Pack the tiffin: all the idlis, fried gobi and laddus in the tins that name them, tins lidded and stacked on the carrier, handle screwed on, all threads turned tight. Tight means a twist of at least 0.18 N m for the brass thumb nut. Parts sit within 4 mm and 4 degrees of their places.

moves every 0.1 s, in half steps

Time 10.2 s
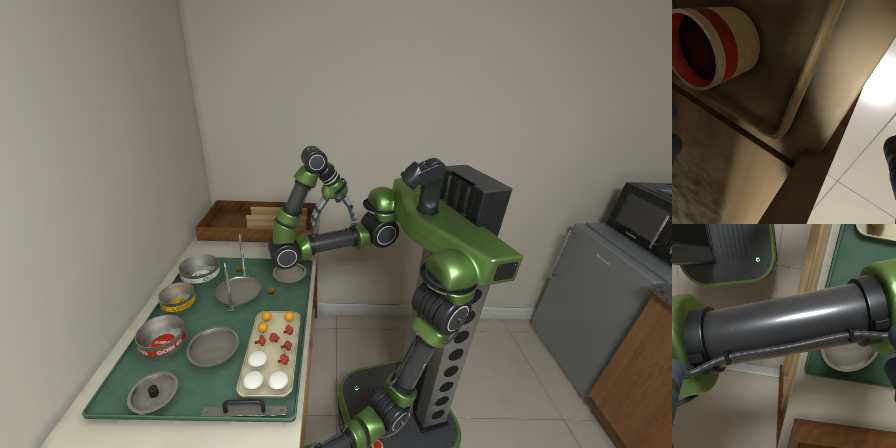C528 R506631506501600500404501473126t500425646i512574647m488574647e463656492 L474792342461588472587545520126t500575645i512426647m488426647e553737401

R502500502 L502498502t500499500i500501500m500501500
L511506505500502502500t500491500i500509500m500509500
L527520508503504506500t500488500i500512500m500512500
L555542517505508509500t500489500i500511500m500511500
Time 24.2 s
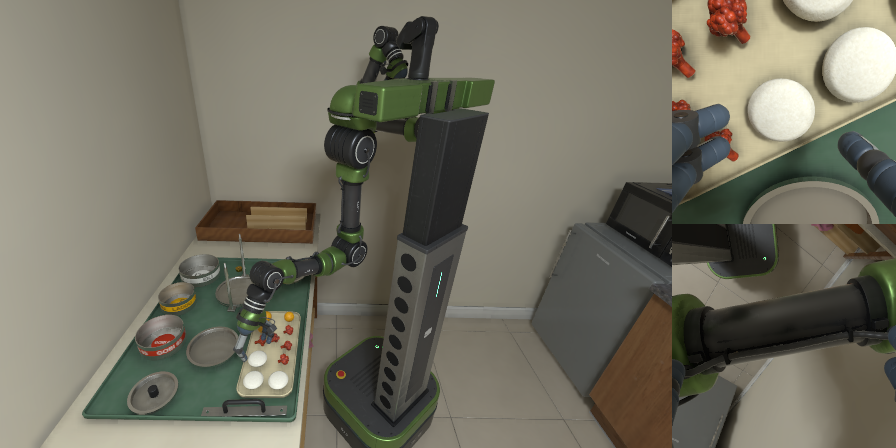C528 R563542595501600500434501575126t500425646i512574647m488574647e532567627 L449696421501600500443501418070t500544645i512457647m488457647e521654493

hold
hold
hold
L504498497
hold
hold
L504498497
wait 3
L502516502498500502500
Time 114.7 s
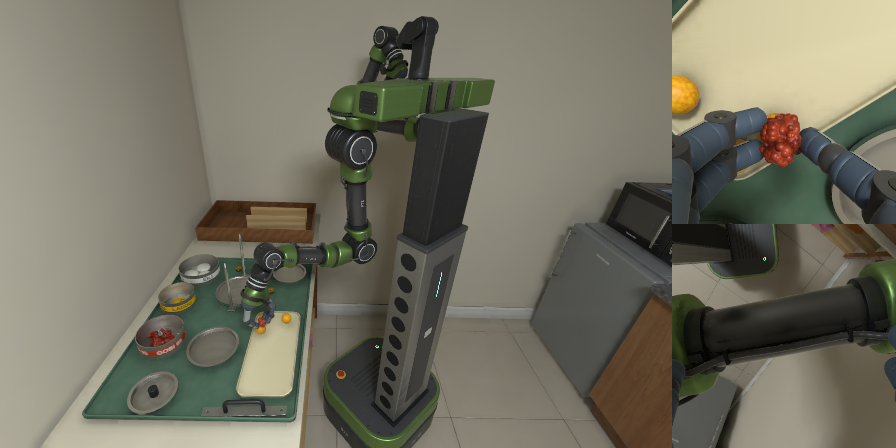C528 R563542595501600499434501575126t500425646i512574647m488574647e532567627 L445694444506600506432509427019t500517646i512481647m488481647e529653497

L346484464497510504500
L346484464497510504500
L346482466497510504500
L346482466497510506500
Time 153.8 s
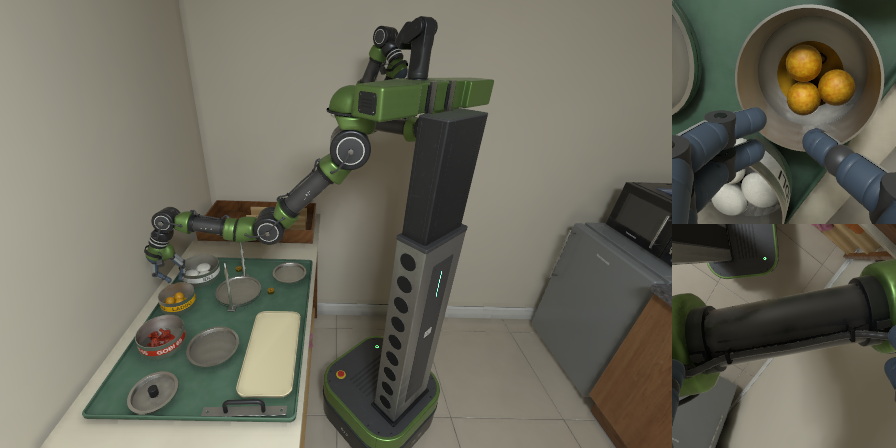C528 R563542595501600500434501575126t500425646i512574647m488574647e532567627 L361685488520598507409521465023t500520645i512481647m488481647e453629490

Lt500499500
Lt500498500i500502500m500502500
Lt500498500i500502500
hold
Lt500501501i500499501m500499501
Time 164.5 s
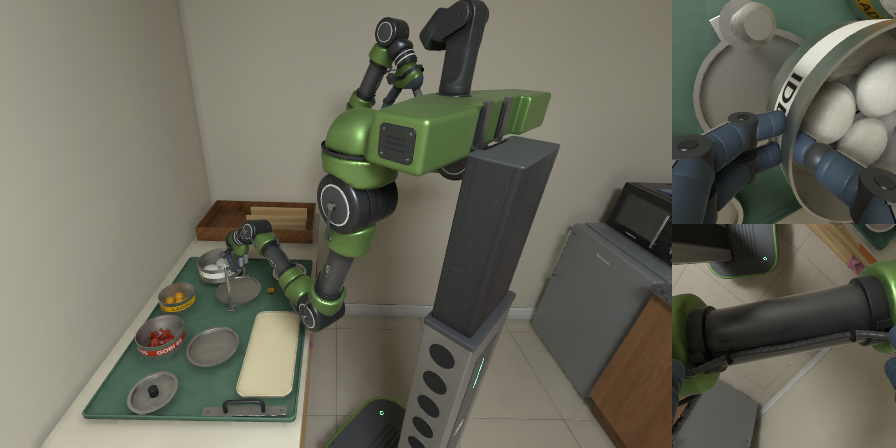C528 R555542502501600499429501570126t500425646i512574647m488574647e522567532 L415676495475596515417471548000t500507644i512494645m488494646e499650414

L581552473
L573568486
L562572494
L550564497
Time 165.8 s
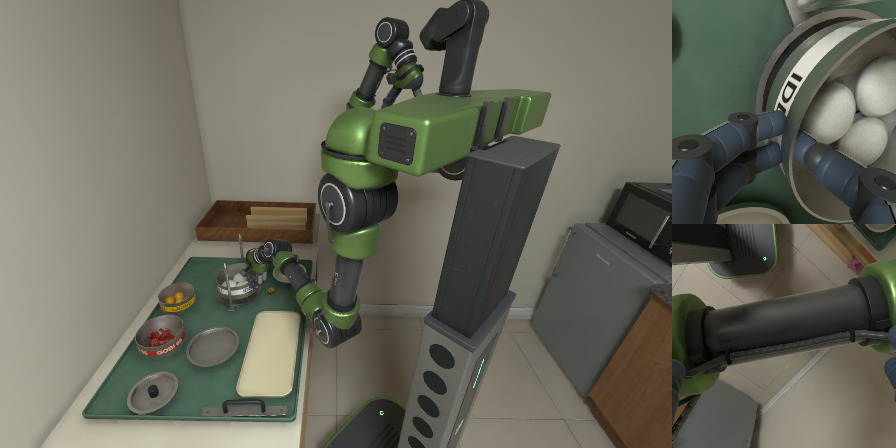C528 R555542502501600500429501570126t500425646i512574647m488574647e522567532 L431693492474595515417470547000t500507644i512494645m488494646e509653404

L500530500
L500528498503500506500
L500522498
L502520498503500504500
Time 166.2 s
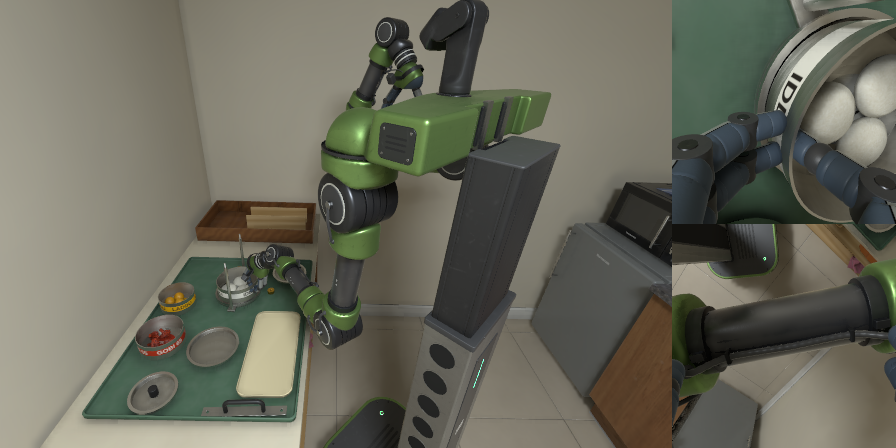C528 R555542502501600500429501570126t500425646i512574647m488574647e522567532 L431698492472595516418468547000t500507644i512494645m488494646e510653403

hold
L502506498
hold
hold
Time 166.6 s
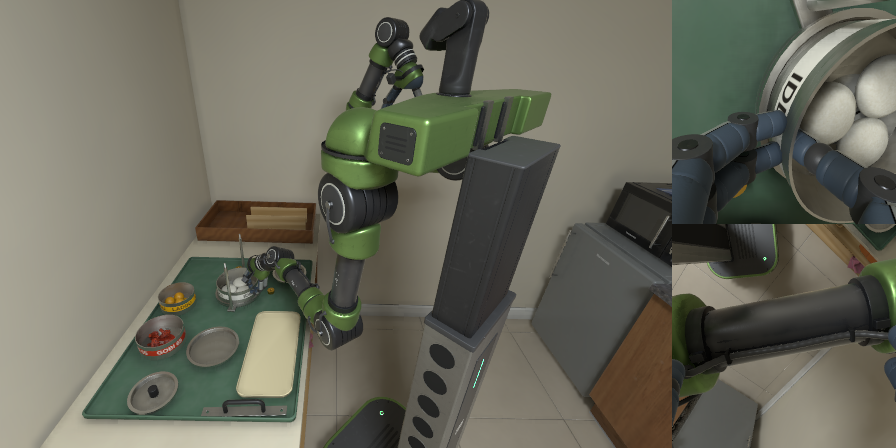C528 R555542502501600500429501570126t500425646i512574647m488574647e522567532 L431699492472595516418468547000t500507644i512494645m488494646e510653403

hold
L502498500500500500500t500482490i500514493m500516492
Lt500494497i500505498m500506498
Lt500501500i500499500m500499500
L502494498t500502500i500498500m500498500
L501476496t500502500i500496500m500496500
L503458490500496500500t500503500i500496500m500496500
L510448470500480498500t500510500i500490500m500489500
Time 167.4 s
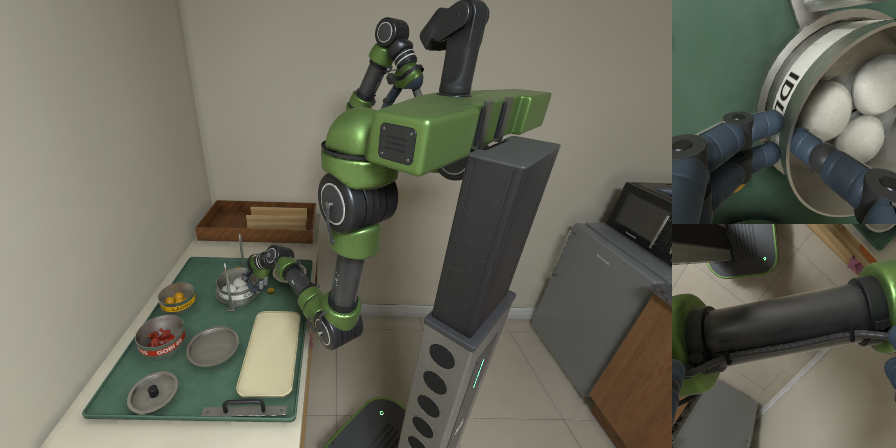C528 R555542502501600500429501570126t500425646i512574647m488574647e522567532 L431697491472595516418468547004t500511645i512491645m488490646e510653403

L517452445501460494500t500510500i500491501
L521468418501438490500t500507500i500492501
L523484400502422488500
L518496393502414488500
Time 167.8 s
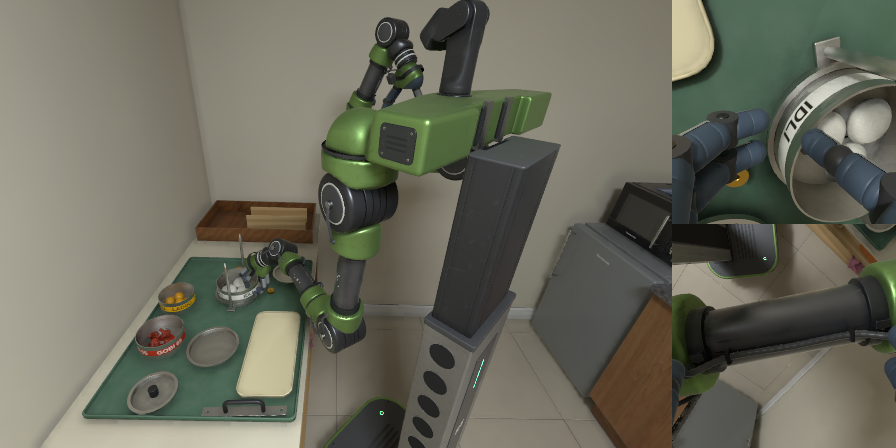C528 R555542502501600500429501570126t500425646i512574647m488574647e522567532 L433691482473596509407471524022t500520645i512482646m488481646e512654400

L510500392500410488500
L496502396500408488500
L485502401500406486500
L471502405500406486500
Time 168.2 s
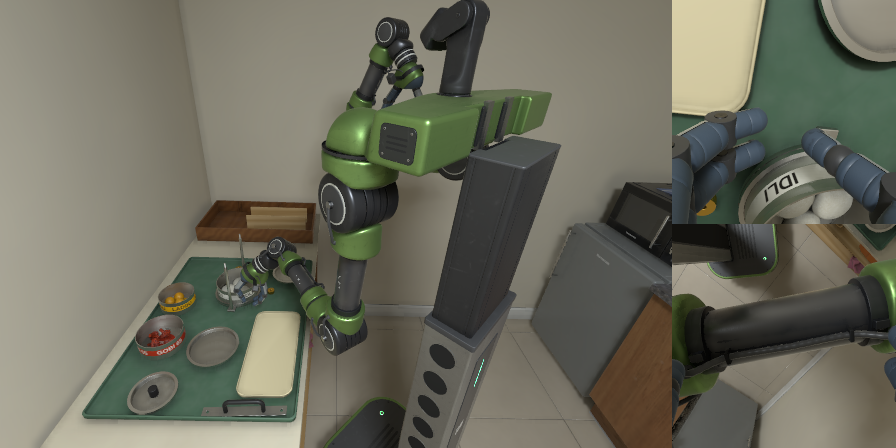C528 R555542502501600500429501570126t500425646i512574647m488574647e522567532 L434692466477597499405478479022t500520645i512481646m488481646e512654400

L459504407500408486500
L452512410500414488500
L450520416500424488500
L463532436501446492500
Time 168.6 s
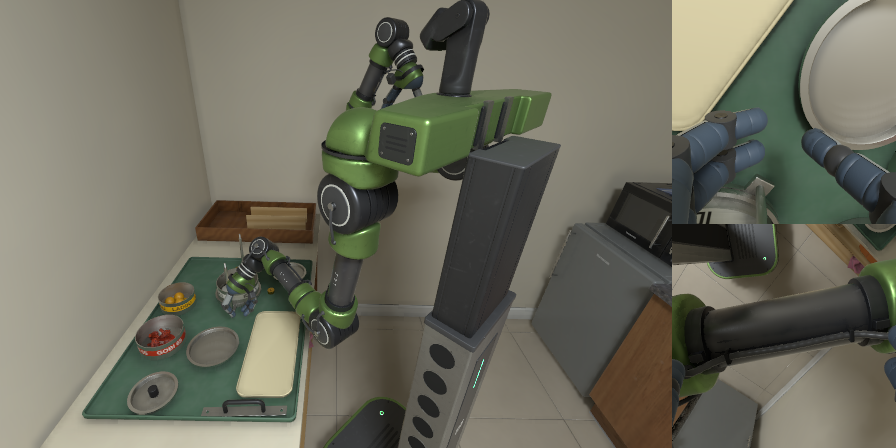C528 R555542502501600499429501570126t500425646i512574647m488574647e522567532 L427693452487599491422484439022t500520645i512481646m488481646e507653404

L478538458
L491534479500486498500
hold
hold
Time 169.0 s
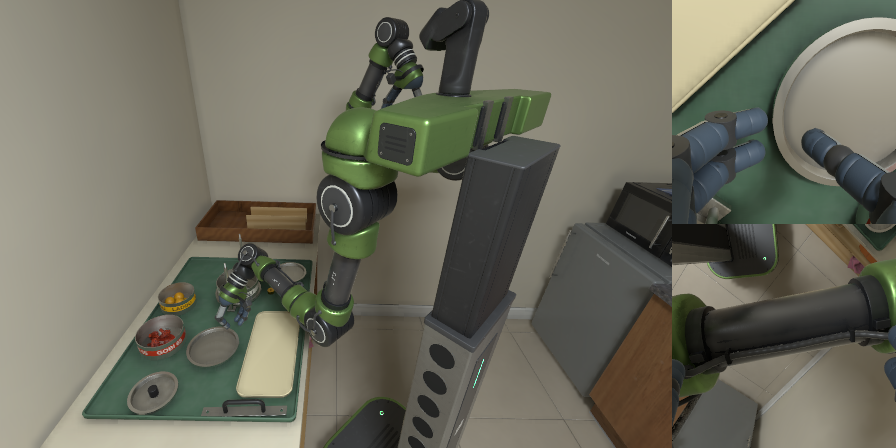C528 R555542502501600500429501570126t500425646i512574647m488574647e522567532 L425698447491599490431486429022t500520645i512481646m488481646e504652405

hold
hold
hold
hold
L502516498
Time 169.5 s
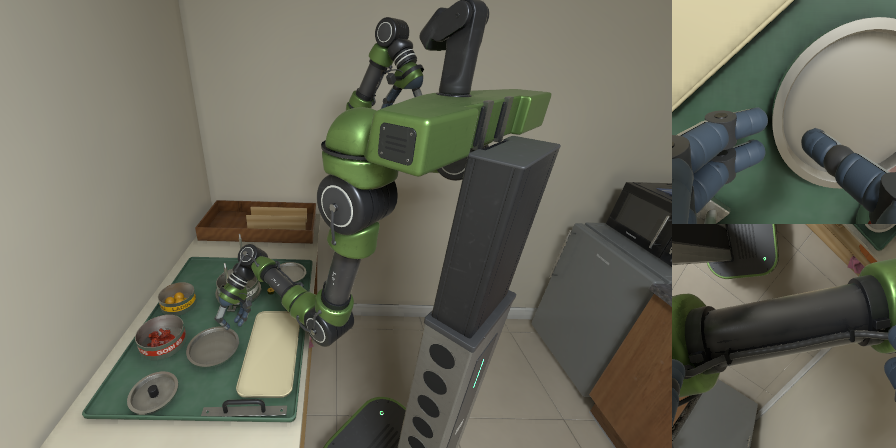C528 R555542502501600500429501570126t500425646i512574647m488574647e522567532 L424699447491599490431486429022t500520645i512481646m488481646e504652405

L502534498
L502548498
L502550498
L502544498
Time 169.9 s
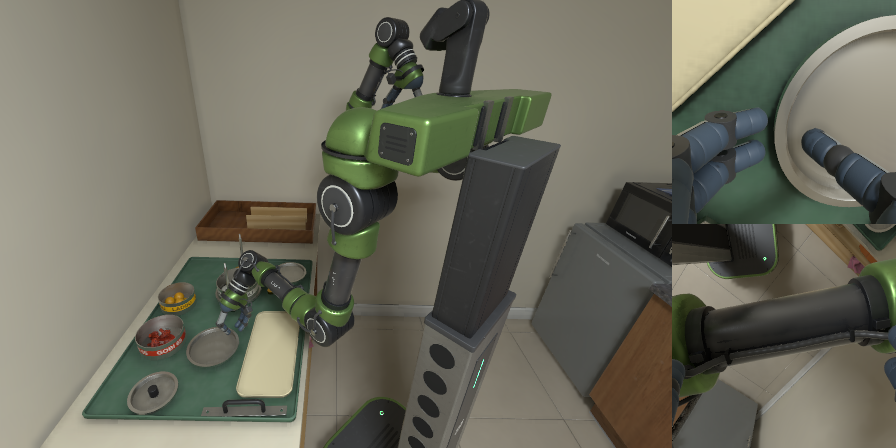C528 R555542502501600500429501570126t500425646i512574647m488574647e522567532 L424706447491599490431486429022t500520645i512481646m488481646e504652405

L502536498
L502524498
hold
hold
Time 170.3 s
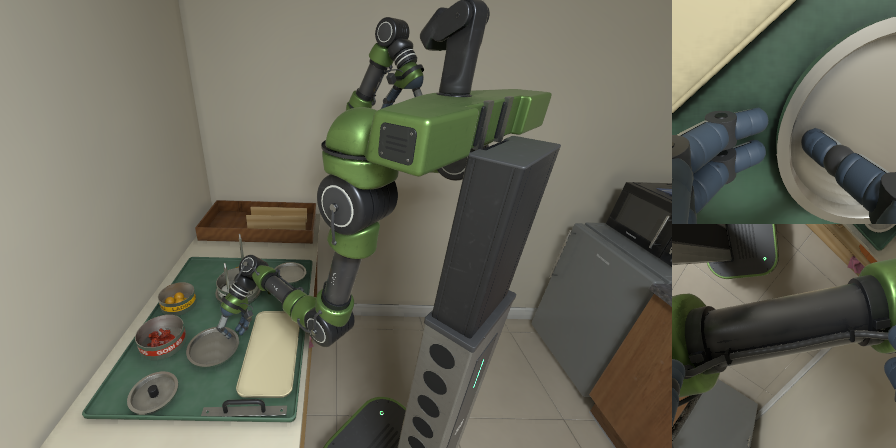C528 R555542502501600500429501570126t500425646i512574647m488574647e522567532 L424709447491599490431486429022t500520645i512481646m488481646e504652405

Lm500499501
hold
Li500498501
Lt500497501i500502501m500502501
Lt500496501i500503501m500503501
Lt500496500i500504500m500504500
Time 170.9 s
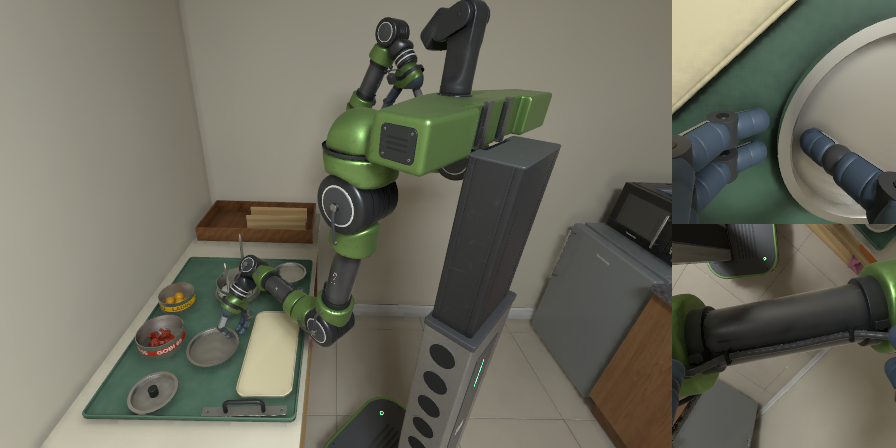C528 R556542502501600500429501570126t500425646i512574647m488574647e522567532 L425709447491599490431487429019t500518646i512483646m488482646e504652405

Lt500494500i500505500m500505500
Lt500494500i500505500m500505500
Lt500495500
Lt500494499i500504500m500504500
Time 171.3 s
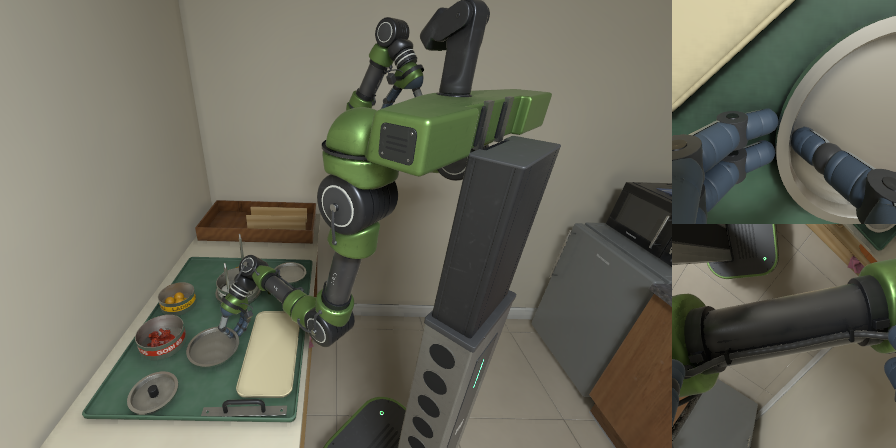C528 R555542502501600500429501570126t500425646i512574647m488574647e522567532 L424709447490599490431486429008t500513646i512488646m488488646e504652405

Lt500494500i500505500m500505500
Li500499500m500499500
Lt500495497i500504498m500504498
Lt500485491i500512494m500512494
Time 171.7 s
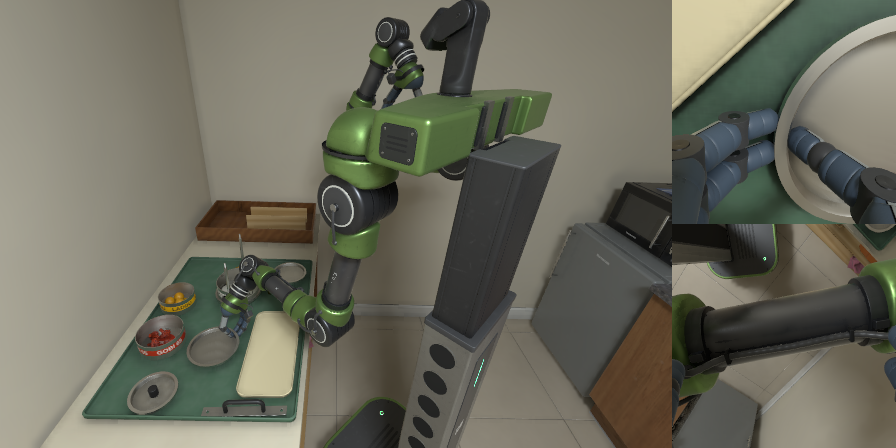C528 R555542502501600500429501570126t500425646i512574647m488574647e522567532 L424709447490599490431486429005t500510646i512488647m488488646e504652405

Lt500476485i500521490m500520490
L502498500t500475485i500522490m500521490
L502478500i500521490
L498452502
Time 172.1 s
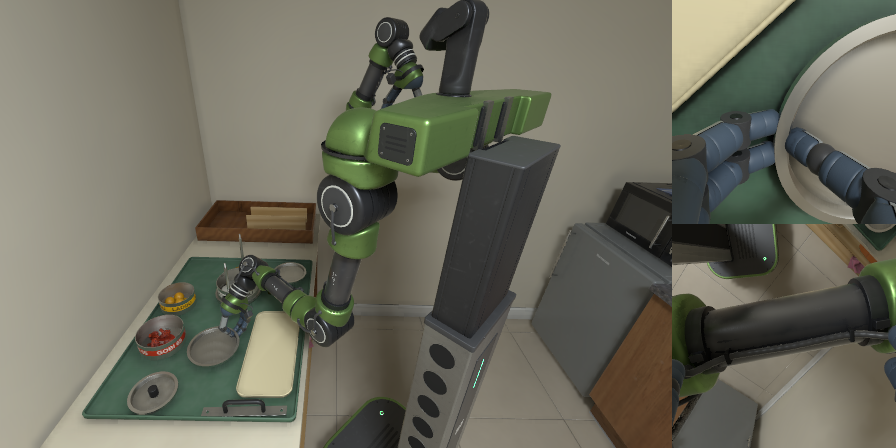C528 R555542502501600500429501570126t500425646i512574647m488574647e522567532 L424708447491599490431486429002t500509644i512490646m488490646e504653405

L485418510
L470390520
L454374532500502500500
L441366540
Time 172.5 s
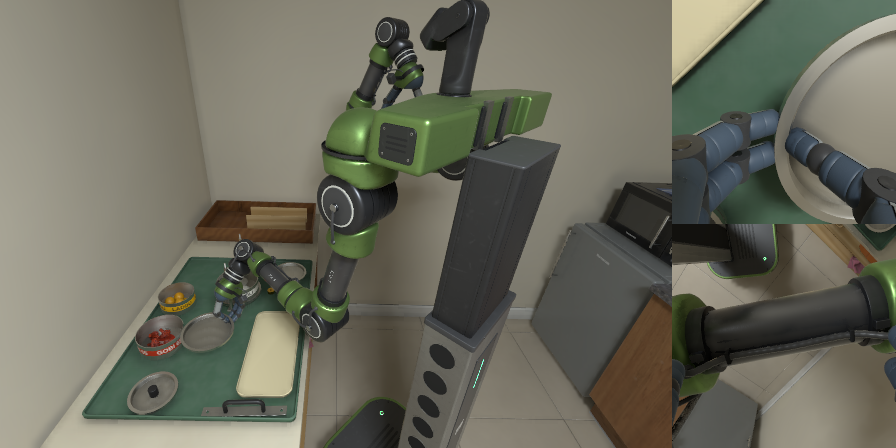C528 R555542502501600500429501570126t500425646i512574647m488574647e522567532 L420693450491599490431486429002t500509644i512490646m488490646e501652408

L433364545
L430364548498502502500
L430364548498504502500
L430366552
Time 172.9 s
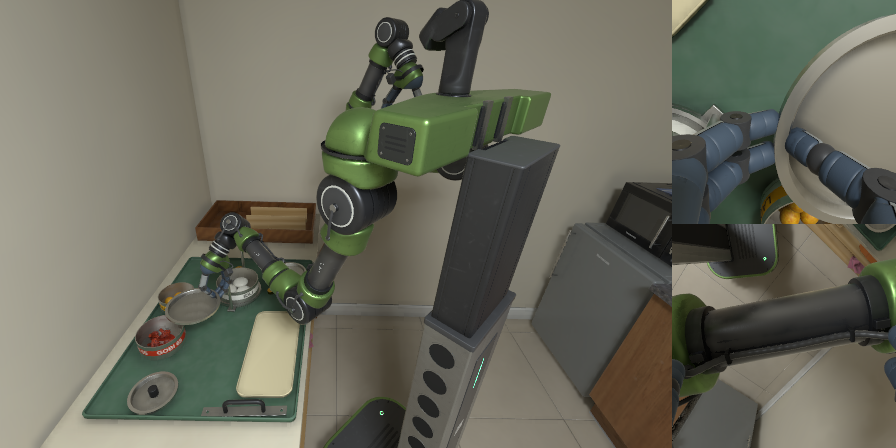C528 R555542502501600500429501570126t500425646i512574647m488574647e522567532 L409673457490599490430486430002t500509644i512490646m488490646e490647418

L434374563
L442392582500502500500
L464438606500504500500
L484486625
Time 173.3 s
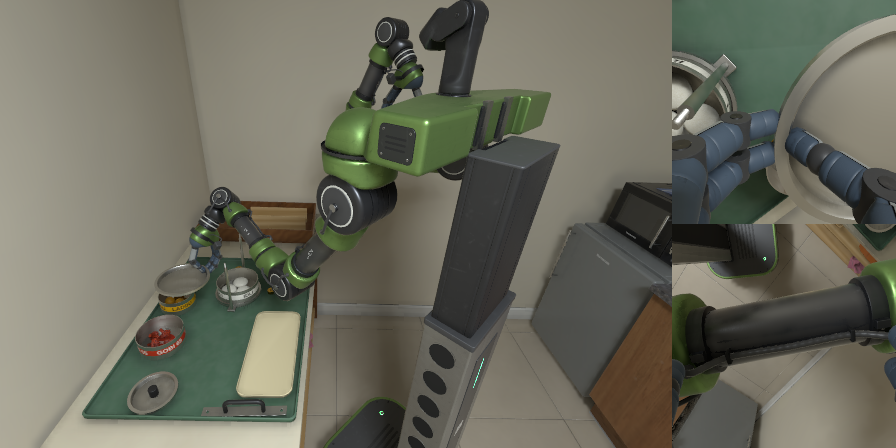C528 R555542502501600500429501570126t500425646i512574647m488574647e522567532 L400658470490599490429486431002t500509644i512490646m488490646e478638430

L508532632
L524560632500502502500
L533578629
L539584626500504502500
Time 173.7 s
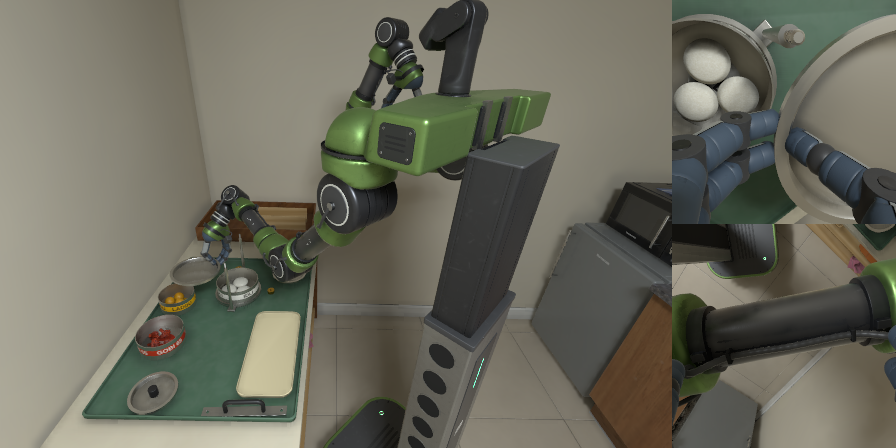C528 R555542502501600500429501570126t500425646i512574647m488574647e522567532 L403667490490599489428485432002t500509644i512490646m488490646e476631441

L546586621
L555584612
L567576594
L575564575502502500500
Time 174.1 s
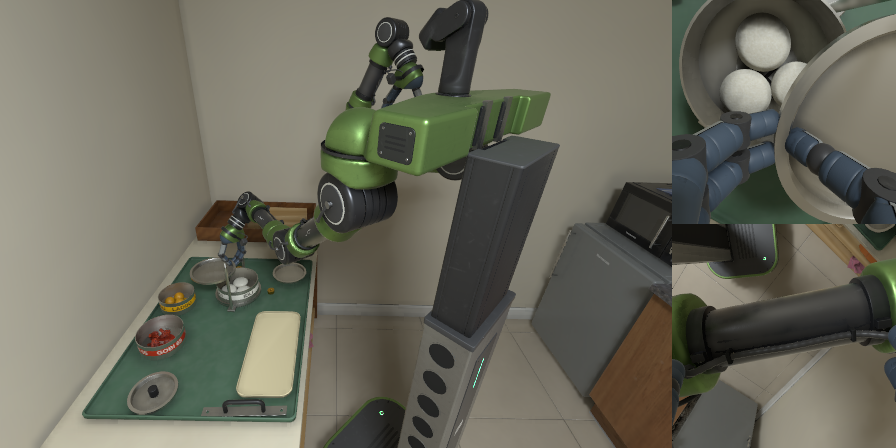C528 R555542502501600500429501570126t500425646i512574647m488574647e522567532 L411680507489599489427485433002t500509644i512490646m488490646e477623451

L586554555
L592544538502502500500t500477487i500521489
L586536525
L573526515
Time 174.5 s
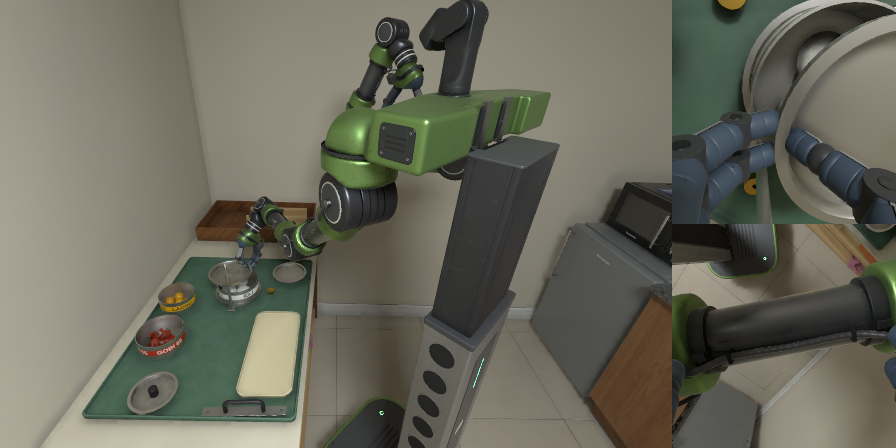C528 R555542502501600500429501570126t500425646i512574647m488574647e522567532 L422687513490599490427486433002t500509644i512490646m488490646e483623455

L547516508500502500500
hold
hold
L504498497
hold
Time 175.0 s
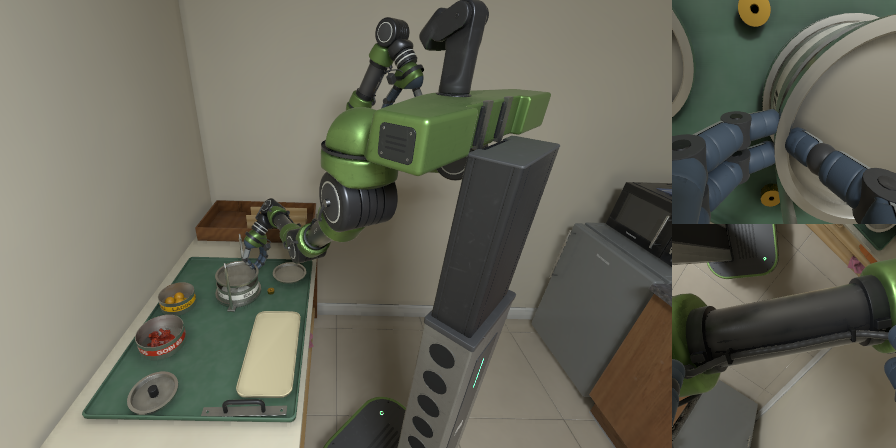C528 R555542502501600499429501570126t500425646i512574647m488574647e522567532 L428689514490599490426486434002t500509644i512490646m488490646e486625454

hold
L501506496
L499516494
L499522494
L499522494
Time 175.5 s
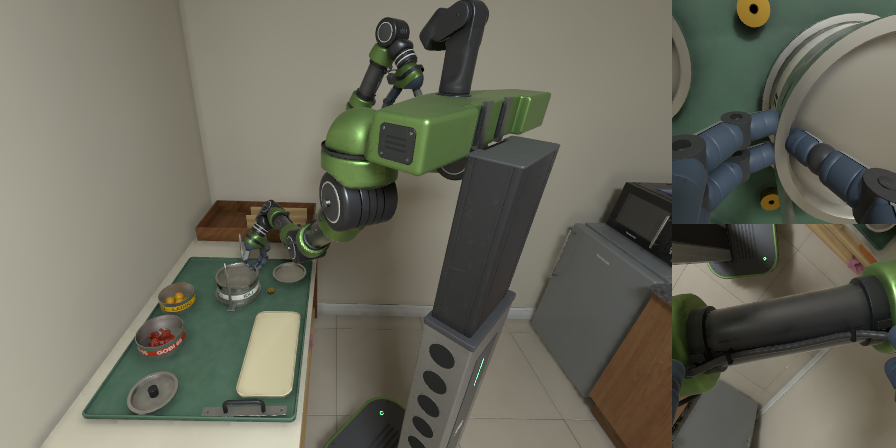C528 R556542502501600500429501570126t500425646i512574647m488574647e522567532 L428691514490599490426486434002t500509644i512490646m488490646e486625454

L501518496
L501516496
hold
hold
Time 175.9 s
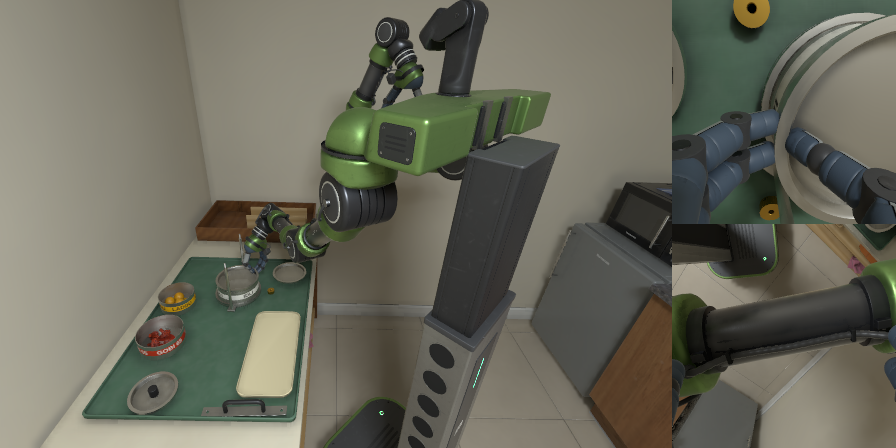C528 R555542502501600499429501570126t500425646i512574647m488574647e522567532 L428694514490599490426486434002t500509644i512490646m488490646e486625455

L502500498
hold
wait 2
Lt500488494i500511495m500511495
Lt500501500i500501500m500501500
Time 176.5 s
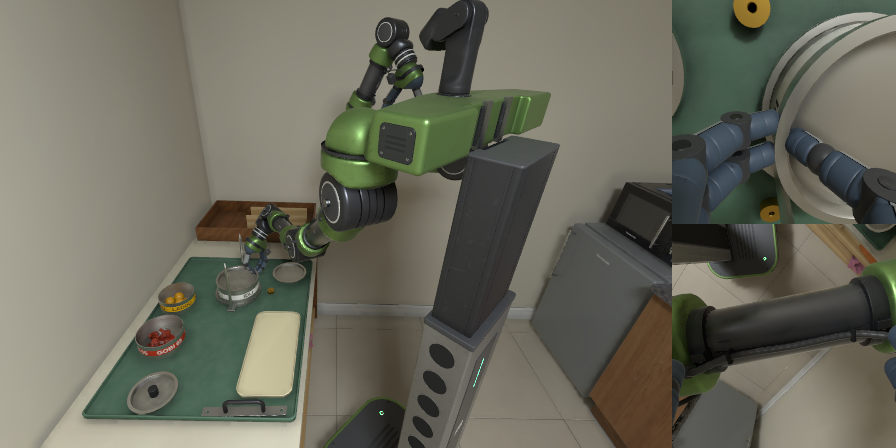C528 R555542502501600499429501570126t500425646i512574647m488574647e522567532 L428694514490599490426486434002t500509644i512490646m488490646e486625455

Lt500501500i500499500m500499500
L499494496t500502500i500497500m500497500
L497476494t500502500i500496500m500496500
L491456491t500506500i500494500m500494500
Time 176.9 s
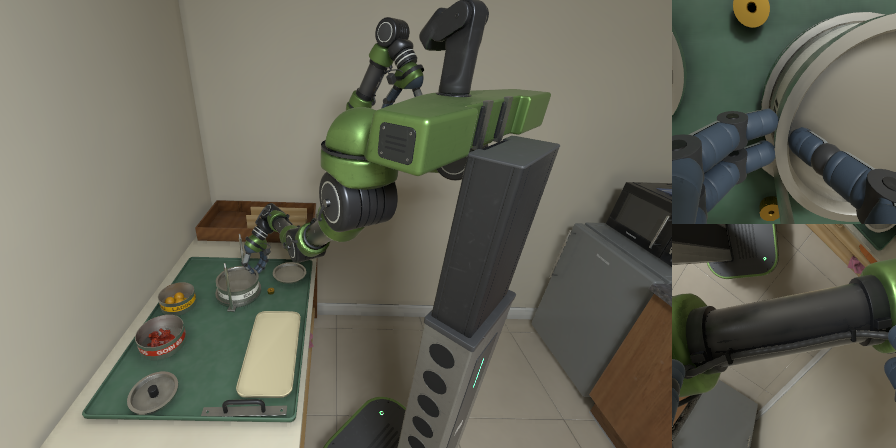C528 R555542502501600499429501570126t500425646i512574647m488574647e522567532 L428694514490599490426486434008t500512645i512487646m488487646e486625455

L466436474500502500500t500506500
L436428456500506502500
L407428438498510502500t500503501
L390432428497512504500m500499501
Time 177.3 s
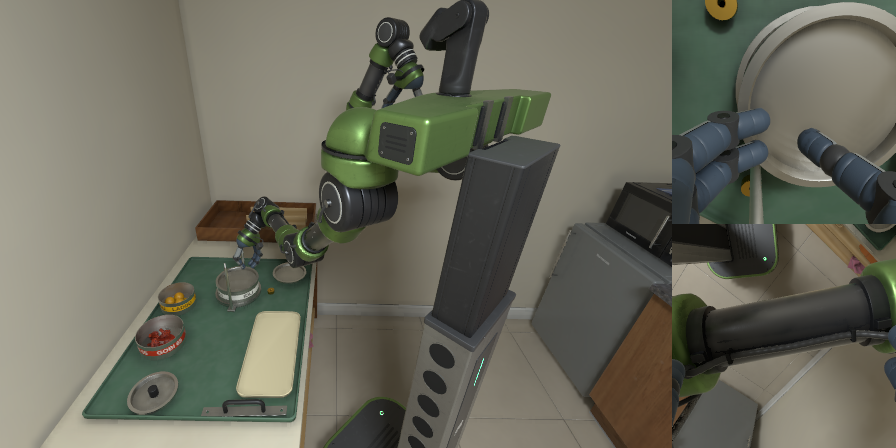C528 R556542502501600499429501570126t500425646i512574647m488574647e522567532 L421684509489599490425485436018t500518645i512482646m488483646e484627451

L381436423497514504500
L380442417497514506500
L383450407497514506500
L391462395497514506500
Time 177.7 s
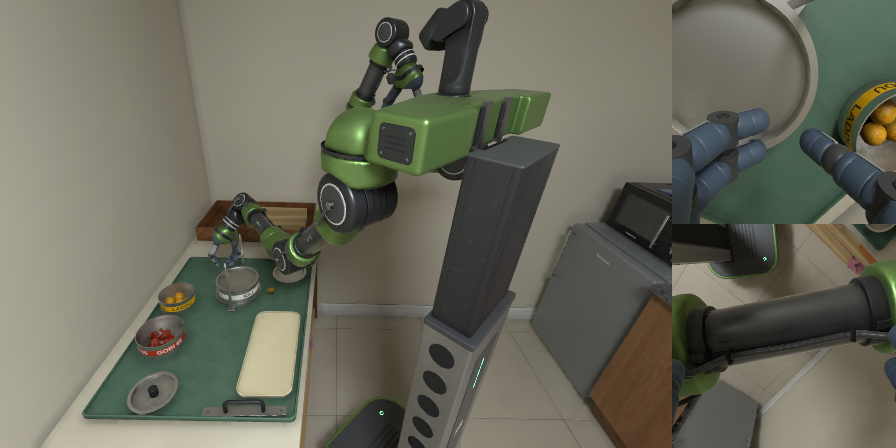C528 R555542502501600499429501570126t500425646i512574647m488574647e522567532 L405676499486599490421483441020t500519646i512482646m488482647e477628445

L409482379497514506500
L428502366497514506500
L450524355495514507500
L468538351497514506500
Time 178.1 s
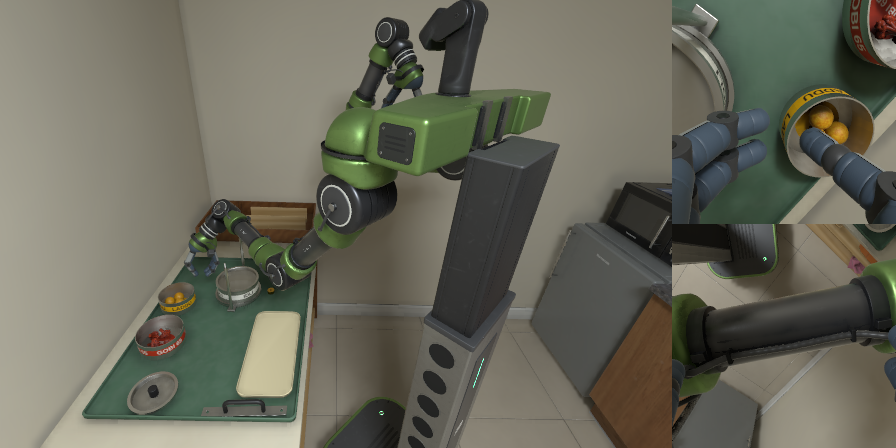C528 R555542502501600499429501570126t500425646i512574647m488574647e522567532 L389674479482598489417480448020t500519646i512482646m488482647e475634434

L480548349497514506500
L486552353497514506500
L489558360497512506500
L492562376497510504500
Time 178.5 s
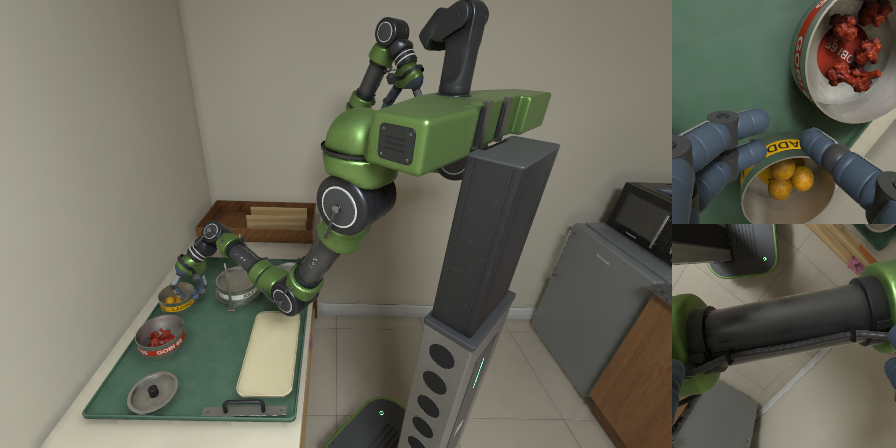C528 R555542502501600500429501570126t500425646i512574647m488574647e522567532 L386682457479597489414476454020t500519646i512482646m488482647e482643420

L494564408
L497558444498504502500
L501542474
hold
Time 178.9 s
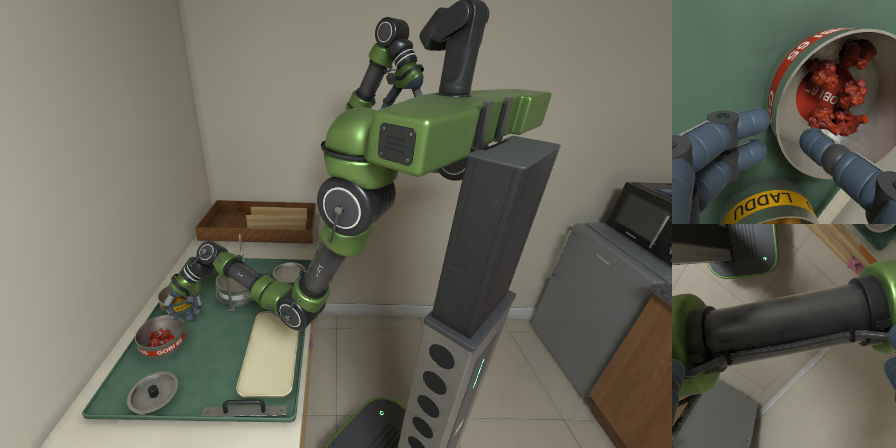C528 R555542502501600500429501570126t500425646i512574647m488574647e522567532 L385691446477597489413475457020t500519646i512482646m488482647e486647413

hold
hold
hold
hold
L502512498
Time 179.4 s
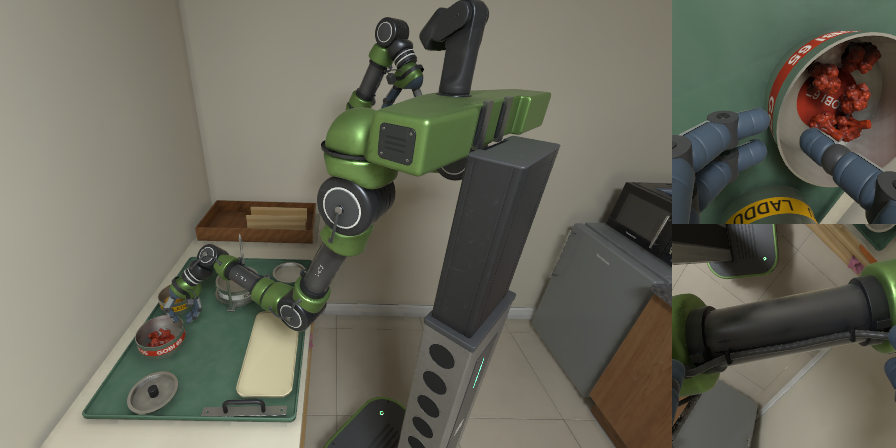C528 R555542502501600500429501570126t500425646i512574647m488574647e522567532 L385692445477597489413475457020t500519646i512482646m488482647e486647413

L502526498498502500500
L502536498
L502538498
L502534500
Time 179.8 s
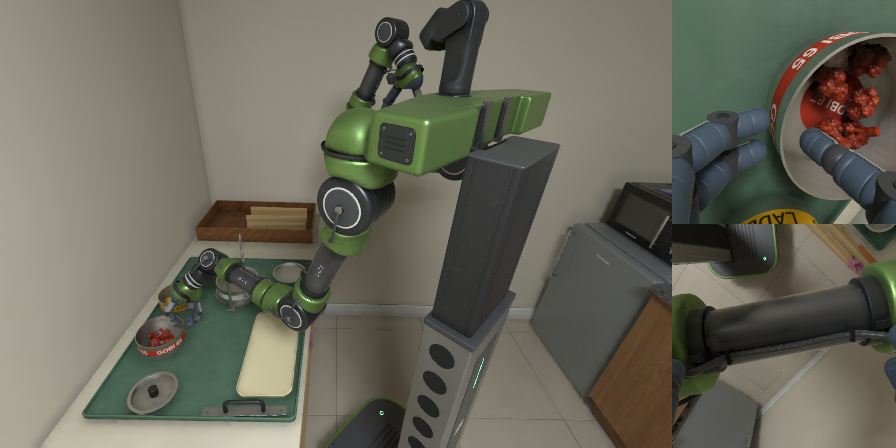C528 R555542502501600500429501570126t500425646i512574647m488574647e522567532 L385696445477597488413474458020t500519646i512482646m488482647e486647413

L504530499
hold
L504510499
hold
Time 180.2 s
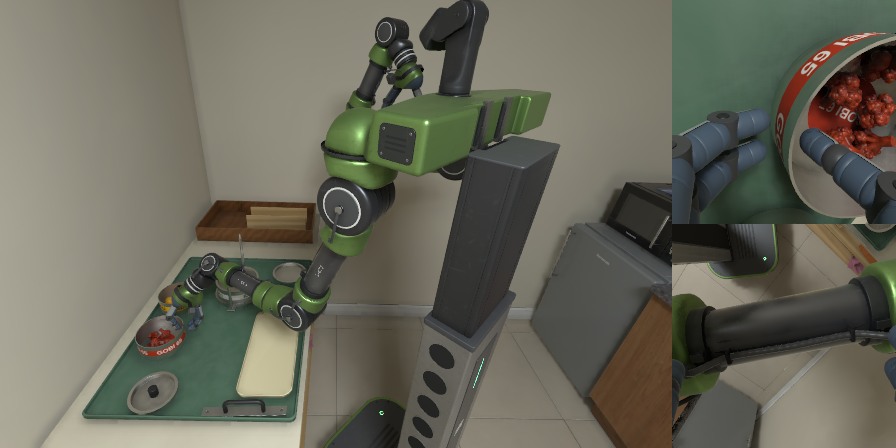C528 R555542502501600500429501570126t500425646i512574647m488574647e522567532 L385700445477597488413474458020t500519646i512482646m488482647e486647413

hold
hold
Lt500495500i500503501m500505500
Li500504501m500506500
Lt500494500m500506500
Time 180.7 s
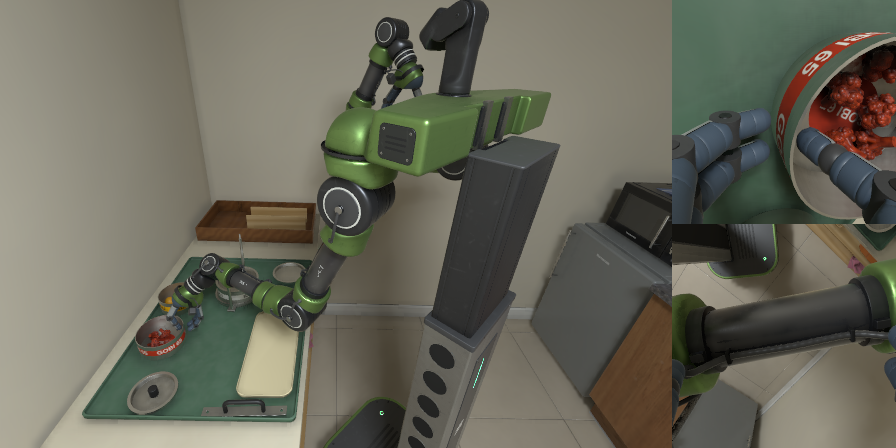C528 R555542502501600500429501570126t500425646i512574647m488574647e522567532 L385701445477597488413474458014t500516646i512484647m488485647e487647413

Lt500494500i500506500m500506500
Lt500494500i500506500m500506500
Lt500494500i500506500m500506500
Lt500500499i500506499m500506499
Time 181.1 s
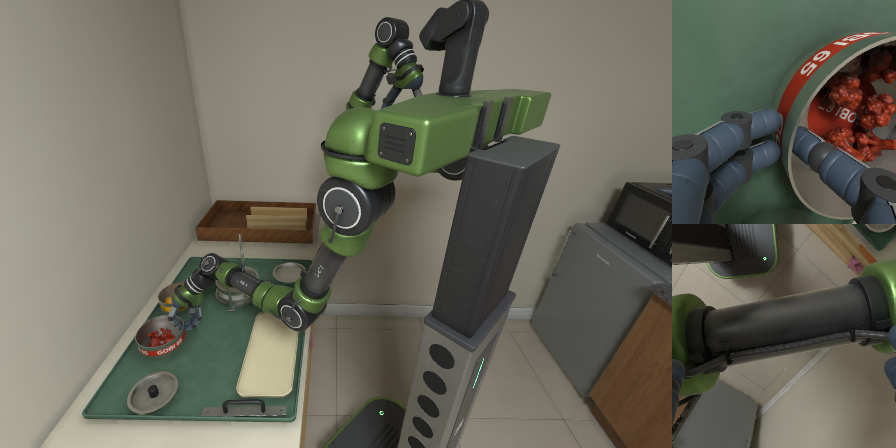C528 R555542502501600500429501570126t500425646i512574647m488574647e522567532 L385701445477597488413474458002t500510646i512490647m488491647e486647413

Lt500498499i500502499m500502499
Lt500488494i500508496m500509496
Lt500477488i500515492m500515492
L502494500t500472483i500520489m500521488
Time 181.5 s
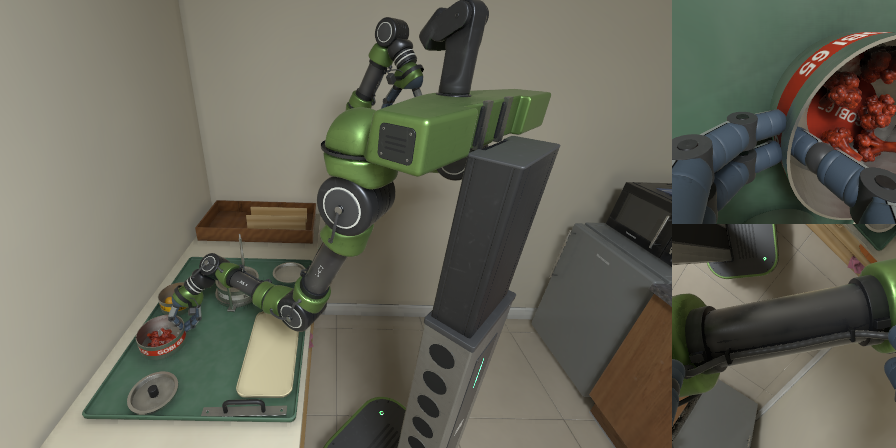C528 R555542502501600500429501570126t500425646i512574647m488574647e522567532 L385701445477597488413474458000t500508645i512493646m488493647e487647413

L502478500t500474484
L501456504
L501430520t500475485
L501410540
